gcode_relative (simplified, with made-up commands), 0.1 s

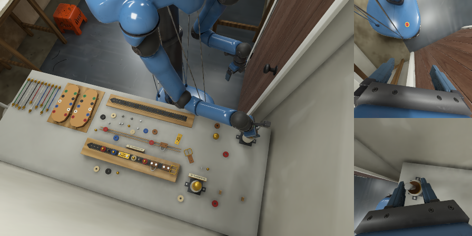R 586 42 969, 32 47 -82, 83 -56 0, 42. L 236 238 875, 0 0 -100, 0 100 0, 94. Base. Camera 607 -420 1953, -30 18 -94, 59 80 -4

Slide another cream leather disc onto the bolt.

T1 G91 G1 X-7.7 Y-12.0 Z4.2 A0.0 B0.0 C0.0 S45.0
